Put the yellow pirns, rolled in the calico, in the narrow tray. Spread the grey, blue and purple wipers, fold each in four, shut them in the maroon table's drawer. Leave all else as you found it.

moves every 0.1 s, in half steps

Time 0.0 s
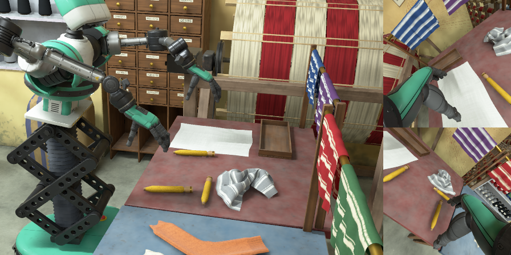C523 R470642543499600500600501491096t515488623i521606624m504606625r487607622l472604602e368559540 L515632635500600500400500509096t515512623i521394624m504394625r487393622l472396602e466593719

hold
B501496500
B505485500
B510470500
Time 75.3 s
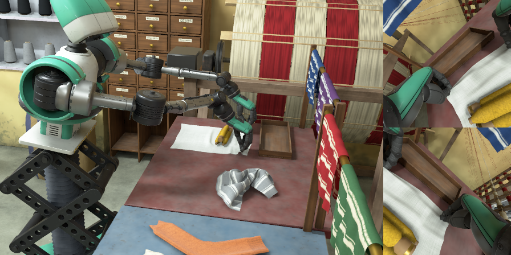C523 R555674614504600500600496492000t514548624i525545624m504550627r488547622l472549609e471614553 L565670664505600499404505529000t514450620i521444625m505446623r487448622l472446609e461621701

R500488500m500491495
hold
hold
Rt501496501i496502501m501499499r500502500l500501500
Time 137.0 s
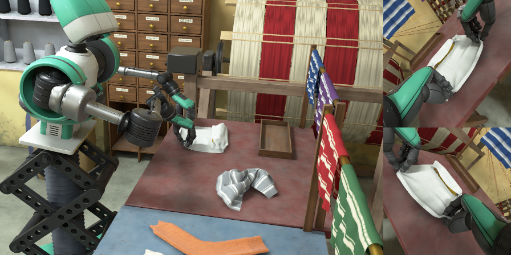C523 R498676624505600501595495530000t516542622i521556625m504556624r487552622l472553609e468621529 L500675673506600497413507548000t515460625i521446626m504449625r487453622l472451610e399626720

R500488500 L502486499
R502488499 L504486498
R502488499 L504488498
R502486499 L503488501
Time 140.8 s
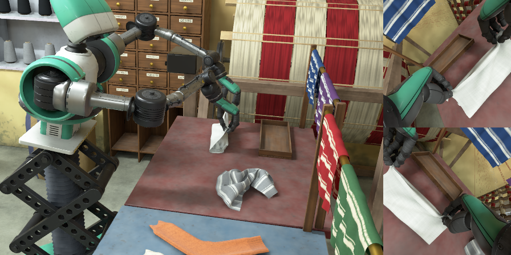C523 R539658617495600499599506509000t516543622i521556625m504554624r487552622l472553609e472610542 L547654667495600502407495536000t515460625i521446626m504449625r487453622l472451610e454577707

R522522495499504503500 L526526498501496502500
R519522497498504501500 L521524498
R515522499500506500500 L519524497
R512522498500506500500e499500512 L514524497500498500500
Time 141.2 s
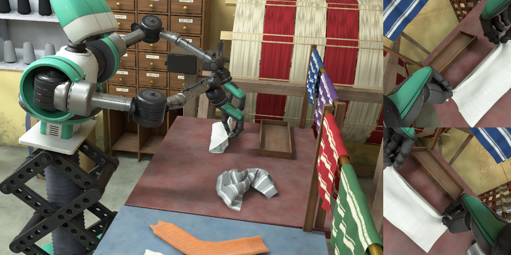C523 R543663617493600499600507506000t516543622i521556625m504554624r487552622l472553609e472612546 L552659666494600502406493534000t515460625i521447626m504449625r487453622l472451610e459579703

R512522496501504502500 L512526498501496502500
R510520497501504502500 L512526498
R507522496499504503500 L510526497501498502500
R504524500499506503500 L506528499501496502500
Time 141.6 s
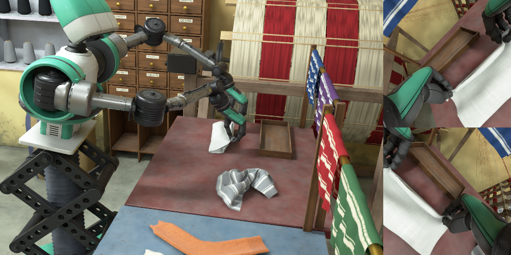C523 R545667616491600500600509503000t516543622i521556625m504554624r487552622l472553609e472612548 L554664665492600503406492532000t515460625i521447626m504449625r487453622l472451610e463581700

R501526502 L504528500501496502500
R498524501501506502500 L501526502501496502500
R496524500501506502500 L496526500501496502500
R493522499499506503500 L491526500501496502500
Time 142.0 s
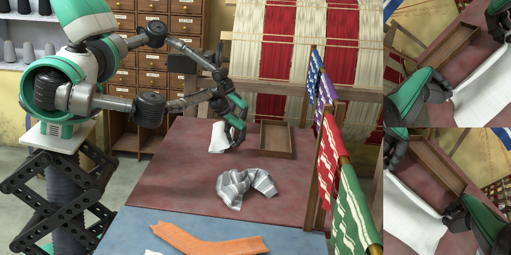C523 R545672616490599500599510499000t516543622i521556625m504554624r487552622l472553609e471615550 L554670666490600503405490530000t515460625i521447626m504449625r487453622l472451610e465583698

R491522500499504503500 L489526501501496502500
R494518501499504503500 L490522503501498502500
R495514503 L492516502501498502500
R496510502500502500500 L494510501501498502500
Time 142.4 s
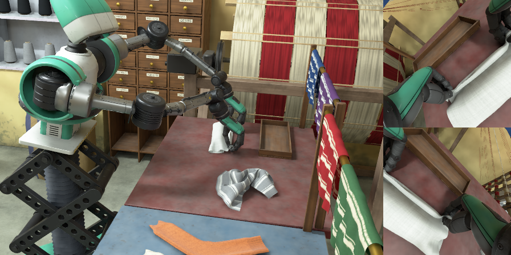C523 R544676617488599500599512496000t516543622i521556625m504554624r487552622l472553609e470616551 L553675666489599503405489528000t515460625i521447626m504449625r487453622l472451610e466584698

R497506499500502500500 L496506500
hold
hold
L498500501
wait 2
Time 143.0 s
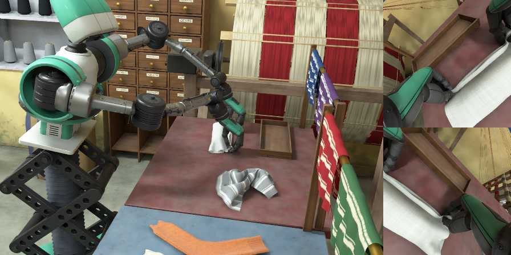C523 R543677617488599500599512496000t516543622i521556625m504554624r487552622l472553609e470617552 L552675666489599503404488527000t515460625i521447626m504449625r487453622l472451610e466584698

hold
L502500499
R502500499
R504500498 L504500500
R505500497 L507500501
